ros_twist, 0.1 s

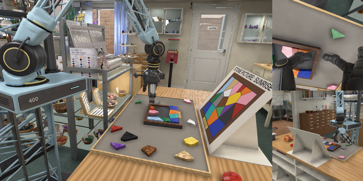R 467 411 57, -2 2 -100, -48 88 2, 31, tips 0 -28 158, 30 124 157, 0 26 160, -30 125 157. Camera 797 -408 383, -44 85 -30, 88 47 4

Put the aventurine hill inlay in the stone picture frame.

twist: {linear: {x: -0.108, y: 0.017, z: -0.014}, angular: {x: -0.02, y: 0.00, z: 1.37}}
gripper: {position: 0.031}
thumb: {thumb_x: 0.000, thumb_y: 0.000, thumb_z: 0.000}
index: {index_x: 0.000, index_y: 0.000, index_z: 0.000}
middle: {middle_x: 0.000, middle_y: 0.000, middle_z: 0.000}
ring: {ring_x: 0.000, ring_y: 0.000, ring_z: 0.000}
